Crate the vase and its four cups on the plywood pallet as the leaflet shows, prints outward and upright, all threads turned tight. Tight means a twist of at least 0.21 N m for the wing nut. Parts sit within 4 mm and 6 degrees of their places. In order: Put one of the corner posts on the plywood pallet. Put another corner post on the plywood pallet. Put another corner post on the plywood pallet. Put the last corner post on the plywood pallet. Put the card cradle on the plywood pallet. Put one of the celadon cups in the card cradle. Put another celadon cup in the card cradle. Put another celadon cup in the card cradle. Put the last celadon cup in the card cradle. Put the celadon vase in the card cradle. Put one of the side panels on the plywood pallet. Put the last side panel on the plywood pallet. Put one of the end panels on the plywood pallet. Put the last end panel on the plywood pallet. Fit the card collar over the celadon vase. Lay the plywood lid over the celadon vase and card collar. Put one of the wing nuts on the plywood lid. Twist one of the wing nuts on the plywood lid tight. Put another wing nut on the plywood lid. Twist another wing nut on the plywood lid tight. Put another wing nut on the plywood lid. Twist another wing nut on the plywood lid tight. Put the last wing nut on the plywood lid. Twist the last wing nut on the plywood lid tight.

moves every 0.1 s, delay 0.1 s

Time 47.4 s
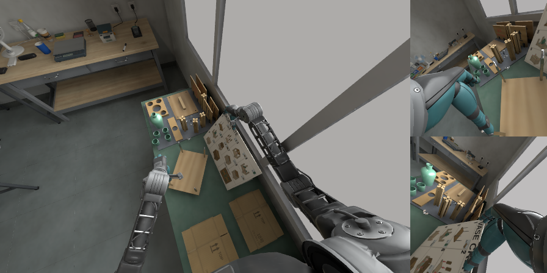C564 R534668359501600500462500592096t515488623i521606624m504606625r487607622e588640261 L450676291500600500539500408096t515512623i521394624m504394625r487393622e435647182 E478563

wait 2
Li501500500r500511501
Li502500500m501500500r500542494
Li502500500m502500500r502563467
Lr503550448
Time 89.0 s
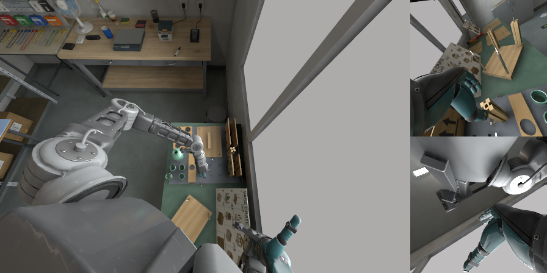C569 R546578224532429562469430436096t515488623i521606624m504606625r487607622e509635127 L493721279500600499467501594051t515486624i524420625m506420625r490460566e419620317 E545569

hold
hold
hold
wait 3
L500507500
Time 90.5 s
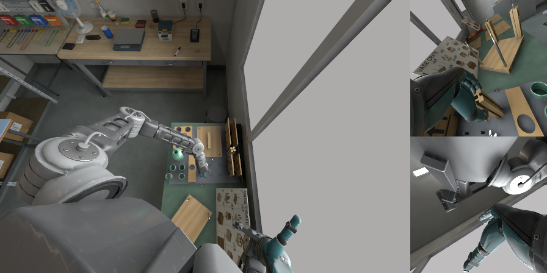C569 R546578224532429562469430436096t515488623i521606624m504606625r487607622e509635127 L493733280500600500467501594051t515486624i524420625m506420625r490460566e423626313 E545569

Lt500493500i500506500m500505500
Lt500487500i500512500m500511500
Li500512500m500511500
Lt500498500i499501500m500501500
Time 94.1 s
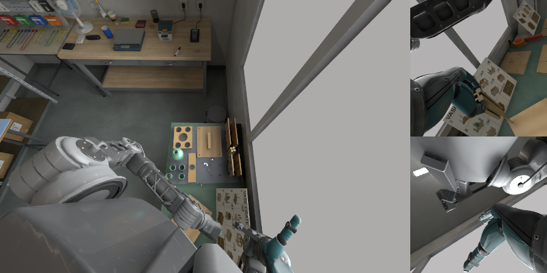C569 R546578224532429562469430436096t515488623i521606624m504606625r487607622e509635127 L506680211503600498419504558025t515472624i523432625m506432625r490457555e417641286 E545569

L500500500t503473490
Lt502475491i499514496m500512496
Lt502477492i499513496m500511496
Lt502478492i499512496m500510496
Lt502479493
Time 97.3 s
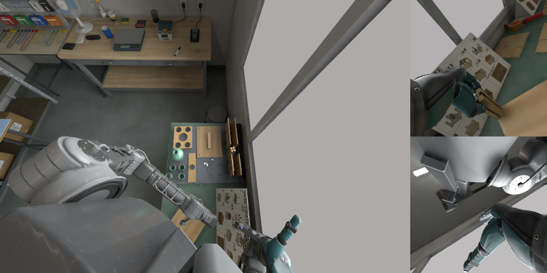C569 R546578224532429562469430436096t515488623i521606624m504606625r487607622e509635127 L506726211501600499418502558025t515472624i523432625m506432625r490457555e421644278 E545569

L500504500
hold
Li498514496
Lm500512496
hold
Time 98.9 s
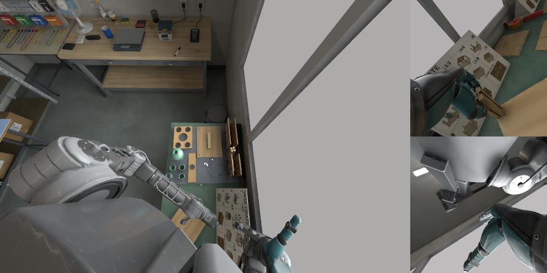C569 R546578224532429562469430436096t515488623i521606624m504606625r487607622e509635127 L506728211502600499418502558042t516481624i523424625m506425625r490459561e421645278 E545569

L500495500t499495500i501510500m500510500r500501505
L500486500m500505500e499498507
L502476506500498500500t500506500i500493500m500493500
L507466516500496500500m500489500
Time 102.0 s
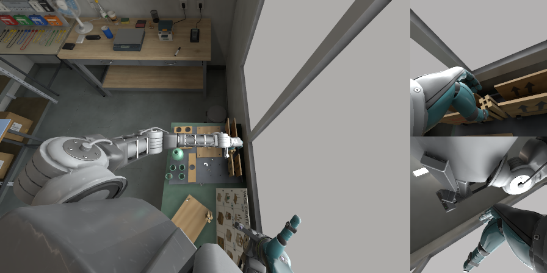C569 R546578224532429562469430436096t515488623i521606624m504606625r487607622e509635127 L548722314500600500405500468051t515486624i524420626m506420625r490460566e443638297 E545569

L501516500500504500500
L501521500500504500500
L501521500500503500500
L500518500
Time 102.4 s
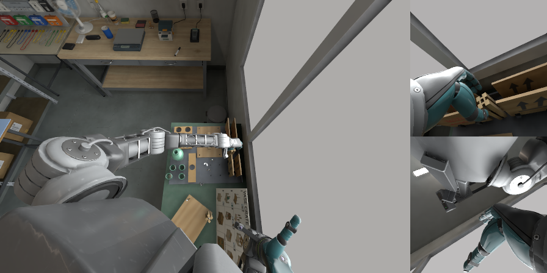C569 R546578224532429562469430436096t515488623i521606624m504606625r487607622e509635127 L548729314500600500404499472051t515486624i524420626m506420625r490460566e447638296 E545569

L501514500501501499500
L500509500
L499504500500500500500
L500500500
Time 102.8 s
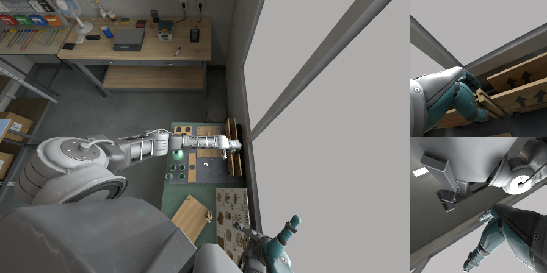C569 R546578224532429562469430436096t515488623i521606624m504606625r487607622e509635127 L548734314500600500404500473051t515486624i524420626m506420625r490460566e449638295 E545569

Lt500493501i500506500m500506500
Lt500487501i500512500m500512500
Lt500488500i500512500m500512500
Lt500495499i500503499m500503499
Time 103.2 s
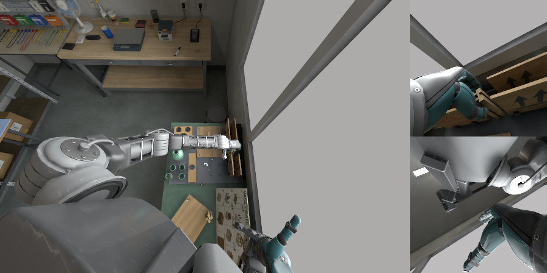C569 R546578224532429562469430436096t515488623i521606624m504606625r487607622e509635127 L548734314500600500404500473039t515480625i524426626m506426625r490460566e449638295 E545569

Lt501482495i499509498m499509497r500499498
Lt503468488i498516495m499515494r500500497
Lt505459481i497522492m499521491r500500497
Li497522492r500500497
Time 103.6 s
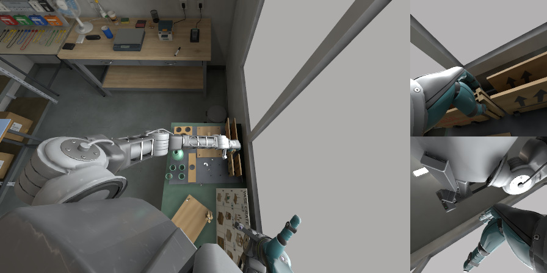C569 R546578224532429562469430436096t515488623i521606624m504606625r487607622e509635127 L548734314500600500404500473025t515472624i524432625m506432625r490460564e449638295 E545569

Lt504462482r500500497
Lt504465485i498520494m499518493r500500497
Lt503469488i499517495m500516494r500499497
L500498500t502475491i499514496m500512496r500499497
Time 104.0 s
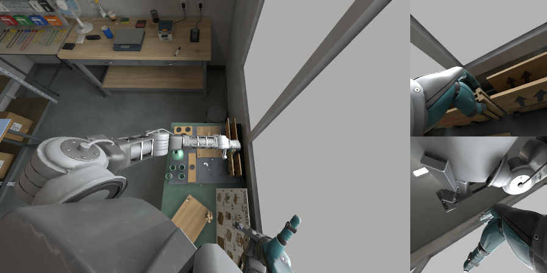C569 R546578224532429562469430436096t515488623i521606624m504606625r487607622e509635127 L548734314500600500404500473024t515472624i523432625m505433625r490460560e449638295 E545569

L500491500t501480493i499511497m500510496r500499497
L500481500t501483495i498510498m499509497r500499498
L500466501t501486496i499508498m500508497e482495514
L500452501r500499499
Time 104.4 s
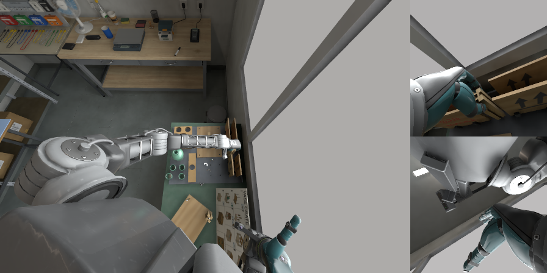C569 R546578224532429562469430436096t515488623i521606624m504606625r487607622e509635127 L548728314500600500404500473026t515473624i524432625m506432625r490458557e445637298 E545569

L500441501r500499499
L499439498500501500500t502479494i498511497m499510497
L496439495500504500500t502475492i498512497m499512496
L491442491499509500500t503474491i498513496m499512495
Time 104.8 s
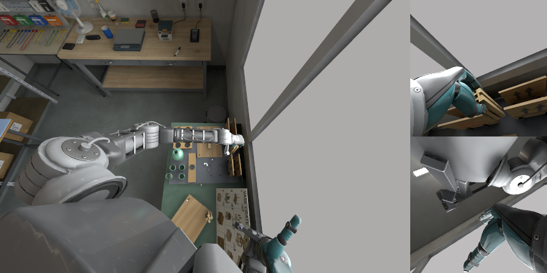C569 R546577224532429562469430436096t515488623i521606624m504606625r487607622e509635127 L548705314500600501404501474026t515473624i524433625m506433625r490457556e436633305 E545569

L480453479499519501500
L471465469500528501500t502476492
L465475463500533500500m500511496
L465480462499534500500
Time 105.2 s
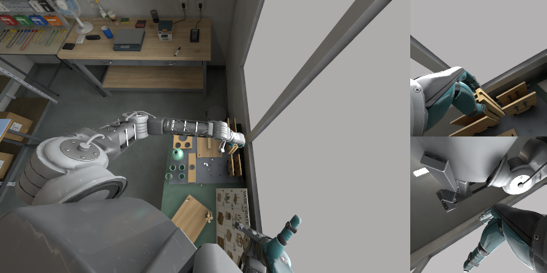C569 R546578224532429562469430436096t515488623i521606624m504606625r487607622e509635127 L539686304500600501400500503025t515473624i523433625m506433625r490457556e425624314 E545569

L464485462499534500500
L465487462499534500500t502477493i499511497
L464490462499534500500m500510496
L465491462499534500500t502478493
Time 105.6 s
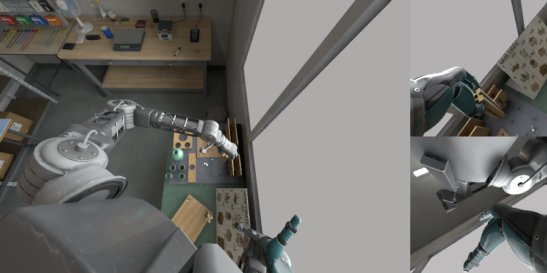C569 R546578224532429562469430436096t515488623i521606624m504606625r487607622e509635127 L526681291501600500410500543025t515473624i523433625m506433625r490457556e418618319 E545569

L465493463499534500500
L465494463499534501500t502479494
L465495462499534501500
L465495462499534500500
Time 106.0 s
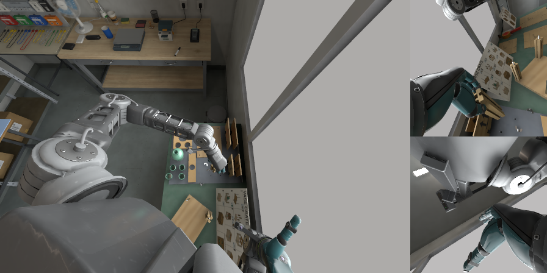C569 R546578224532429562469430436096t515488623i521606624m504606625r487607622e509635127 L510677273500600500445500583025t515473624i524433625m507433625r490457556e415613322 E545569

L465497462499534500500
L465498462499534501500t502479494i499510497m499509497e511503501
L466499462499534501500t502480494
L465499463500534501500
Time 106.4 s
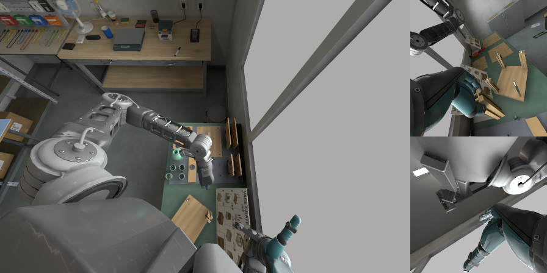C569 R546577224532429562469430436096t515488623i521606624m504606625r487607622e509635127 L497675259500600499484501599026t515473624i524433625m507433625r490457556e417614322 E545569

L465501462500534501500
L466503462499534500500
L467506464499532501500
L470508468500528501500
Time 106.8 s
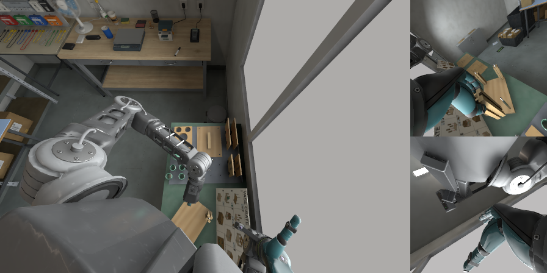C569 R546578224532429562469430436096t515488623i521606624m504606625r487607622e509635127 L481676242499600499538502593026t515473624i524433625m506433625r490457556e426620318 E545569

L479511478500519500500t502479493
L489512488500510500500
L496509496500504501500
Lt503478493i498511497m500511496
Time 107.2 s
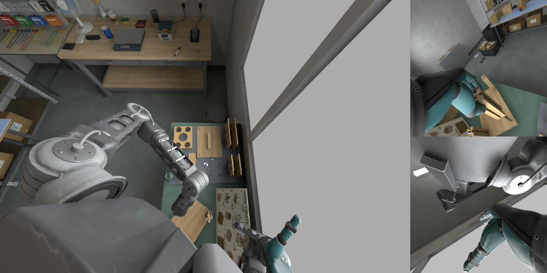C569 R546578224532429562469430436096t515488623i521606624m504606625r487607622e509635127 L473680234498600499559501581026t515473624i524433625m506433625r490457556e430624315 E545569

Lt503477493i498512497
hold
Lm499511496
hold
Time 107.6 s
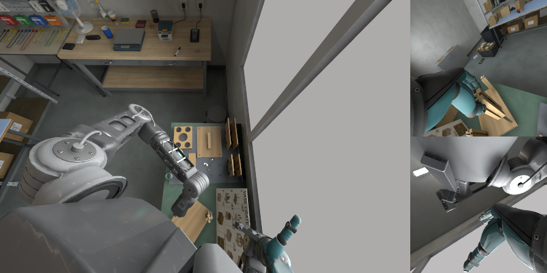C569 R546578224532429562469430436096t515488623i521606624m504606625r487607622e509635127 L473681234498600499559502581025t516473624i524433625m507433625r490457556e430624315 E545569

Lt502478493m499510496
hold
Lt502479494i499511497
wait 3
L501501500t501480494m500509497
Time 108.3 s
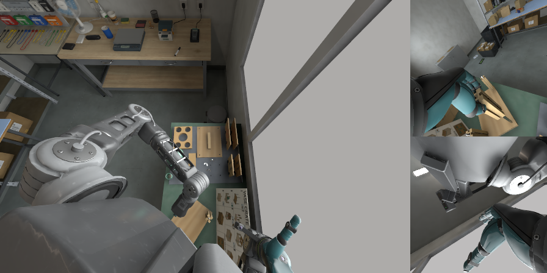C569 R546578224532429562469430436096t515488623i521606624m504606625r487607622e509635127 L473681234498600499559502581026t515473624i524433625m506433625r490457556e430624315 E545569

L501502500
L501503500
L500504499t502481494i498510497
L500505499
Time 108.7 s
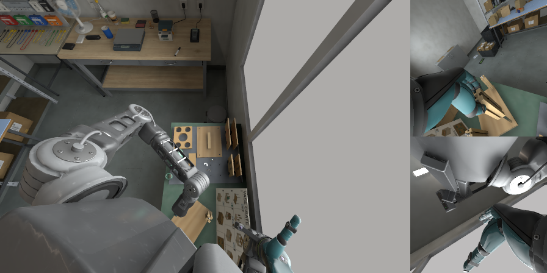C569 R546578224532429562469430436096t515488623i521606624m504606625r487607622e509635127 L474682234498600499559502581026t515473624i524433625m506433625r490457556e431625315 E545569

L500505500
L500505500
Lt502478493i499511497m499510496
hold
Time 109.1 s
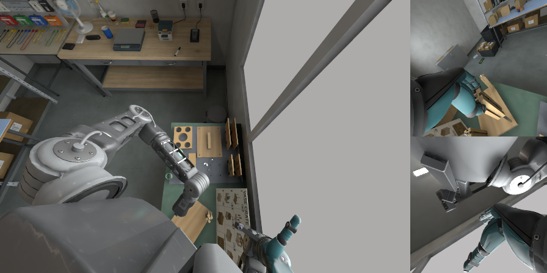C569 R546578224532429562469430436096t515488623i521606624m504606625r487607622e509635127 L474684234498600499559502581026t515473624i523433625m506433625r490457556e431625314 E545569

L500500500
hold
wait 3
L500511500
L500524500
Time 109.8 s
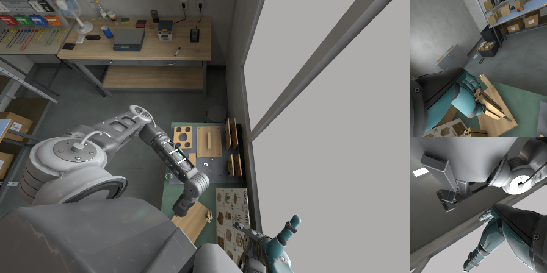C569 R546578224532429562469430436096t515488623i521606624m504606625r487607622e509635127 L474684234498600499559502581025t515473624i523433625m506433625r490457556e430625314 E545569

L500538500
L500546501
L500551500
L500552500
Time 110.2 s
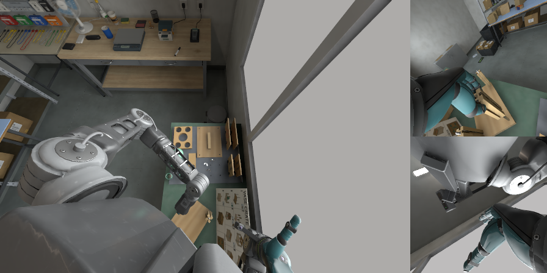C569 R546578224532429562469430436096t515488623i521606624m504606625r487607622e509635127 L473701234497600499559502581025t515473624i523433625m506433625r490457556e431629310 E545569

L500551500
L500548500
L500538500
L500527500
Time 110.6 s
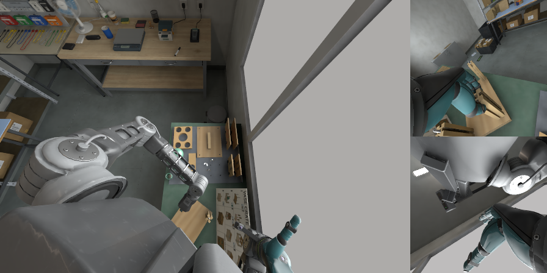C569 R546578224532429562469430436096t515488623i521606624m504606625r487607622e509635127 L473721234497600499559502581025t515473624i523433625m506433625r490457556e433634304 E545569

L500517500
L500510500
L500504500
hold
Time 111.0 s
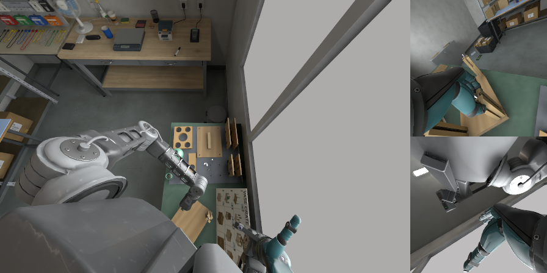C569 R546578224532429562469430436096t515488623i521606624m504606625r487607622e509635127 L473728234497600499559502581025t515473624i523433625m506433625r490457556e434635302 E545569

Li499512496
Lt501478493
hold
Lt501477492i498513496m500511496
Lt502476492
hold
Lt502475492m500512496
hold
Lt501481495i499510498m500509497
Lt500493498i500503499m500503499
Lt500501500i500499500m500499500
Lt500503500i500497500m499497500
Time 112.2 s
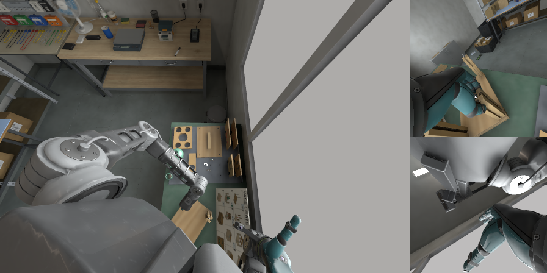C569 R546578224532429562469430436096t515488623i521606624m504606625r487607622e509635127 L473728234498600499559502581027t515474624i524432625m507432625r490457556e434635302 E545569

Lt500505500i500495500m499495500
Lt500507500i500493500m500494500r500502504
Lt500505500i500496500r500501505
Lr500501505
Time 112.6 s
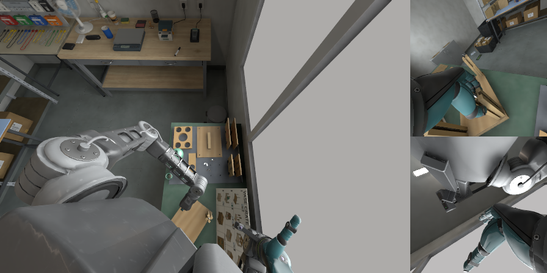C569 R546578224532429562469430436096t515488623i521606624m504606625r487607622e509635127 L473728234498600499559502581039t515480624i524426625m506426625r490458558e434635302 E545569

L500499500r500501506
L500492500r500501505
L500483501r500501504
L500468501
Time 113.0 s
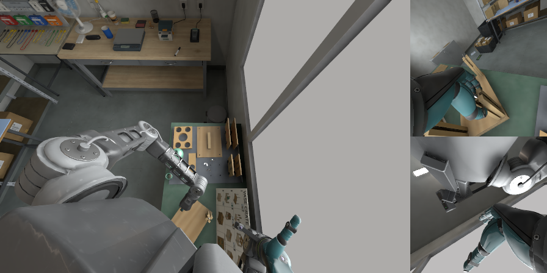C569 R546578224532429562469430436096t515488623i521606624m504606625r487607622e509635127 L473726234498600499559502581042t515481624i524425625m506425625r490459565e433635303 E545569

L500455500
L500446500
L500442501e496485519
L500440500e498485518
